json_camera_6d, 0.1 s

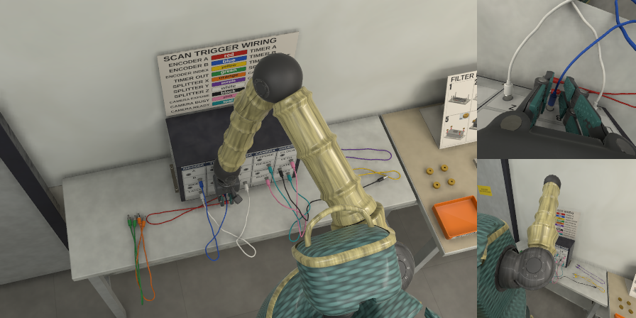R -44 132 1837, -4 46 89, -97 19 -14, 21. Base. Camera 1729, 3 -49 -87
{"arm": {"position": [-0.044, 0.132, 1.837], "rotation": [0.236, 0.866, -0.440, -0.971, 0.194, -0.140], "gripper": 0.021}, "base": [0.000, 0.000, 0.000]}

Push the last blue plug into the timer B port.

{"arm": {"position": [-0.043, 0.133, 1.833], "rotation": [0.236, 0.866, -0.441, -0.971, 0.193, -0.139], "gripper": 0.021}, "base": [0.000, 0.000, 0.000]}
